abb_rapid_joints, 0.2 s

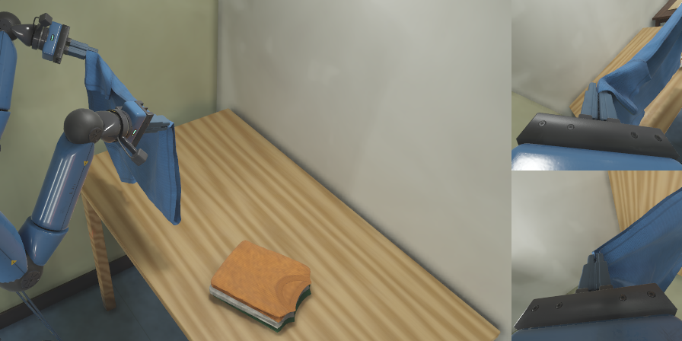R joints -23 8 140 2 -82 -75, 530 -20 1300, 83 38 -41, -47 9 -88, 3. L joints 49 6 139 62 -96 108, 464 360 1302, 87 -33 -35, -48 -65 -59, 6. Torso joints 834. Base. Camera 222 -1012 2016, 38 67 -64, 89 -45 6
T_ROB_R: MoveAbsJ [-22.6,7.7,139.9,1.8,-81.8,-74.7], vmax, fine, tool0;
T_ROB_R: g_MoveTo 2.6;
T_ROB_L: MoveAbsJ [49.1,6.3,138.8,61.9,-96.1,108.2], vmax, fine, tool0;
T_ROB_L: g_MoveTo 6.3;
Set_torso [834.1];
Set_base [0.0,0.0,0.0];

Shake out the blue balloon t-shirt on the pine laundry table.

T_ROB_R: MoveAbsJ [-24.1,2.6,142.5,0.5,-76.0,-73.9], vmax, fine, tool0;
T_ROB_R: g_MoveTo 3.1;
T_ROB_L: MoveAbsJ [51.9,2.8,140.6,64.3,-95.0,105.4], vmax, fine, tool0;
T_ROB_L: g_MoveTo 4.9;
Set_base [-0.2,0.0,0.0];
